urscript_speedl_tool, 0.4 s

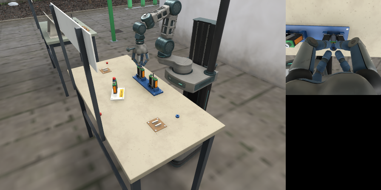R -31 595 1235, 0 100 0, 21 0 98, 22, tips 0 -21 157, 20 0 156, 0 20 156, -20 0 156. Base. Camera 732, -1 58 81, 100 2 0

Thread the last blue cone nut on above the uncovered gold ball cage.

speedl(in_tool([0.001, -0.002, -0.005, 0.00, 0.00, 0.00]), a=5)
rq_move(202)
set_thumb([0.000, -0.010, 0.001])
set_index([0.008, 0.000, 0.000])
set_middle([0.000, 0.011, 0.001])
set_ring([-0.010, 0.000, 0.000])
set_base([0.000, 0.000, 0.000])
